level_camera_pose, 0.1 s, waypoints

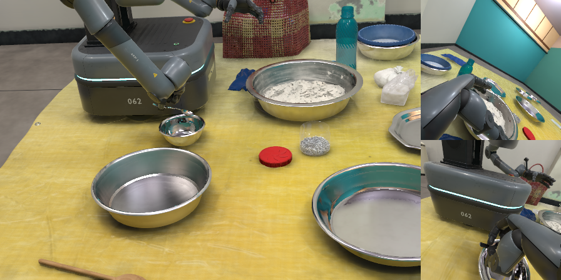R -221 762 1578, -41 91 13, 22 -4 97, 0, tips 17 35 107, 24 52 109, 6 44 70, -13 41 62. L 62 627 1986, 4 32 -95, -100 10 0, 96, tips 17 13 122, 29 -106 124, 6 -107 125, -18 -107 121. Camera 892, -4 49 87, 100 9 0
R445690644459591513522496597000t500500500i500500500m500500500r500500500 L515657747504532405400510500096t500500500i500500500m500500500r500500500

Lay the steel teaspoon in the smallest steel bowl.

R445692644459590513522496597000t502504499i500497498 L516657747
